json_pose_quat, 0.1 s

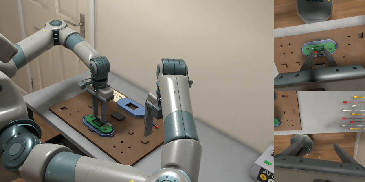R 443 -367 278, 0 0 -100, 0 -100 0, 128. L 490 94 65, 0 0 -100, -19 98 0, 43. Base. Camera -91 -901 945, 52 66 -54, 81 -58 6
{"right": {"position": [0.443, -0.367, 0.278], "rotation": [0.001, -1.000, 0.000, 0.001], "gripper": 0.128}, "left": {"position": [0.490, 0.094, 0.065], "rotation": [0.002, 0.096, -0.995, 0.001], "gripper": 0.043}, "base": [0.000, 0.000, 0.000]}

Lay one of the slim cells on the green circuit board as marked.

{"right": {"rotation": [0.000, -1.000, 0.000, 0.001]}, "left": {"position": [0.490, 0.094, 0.064], "gripper": 0.041}}
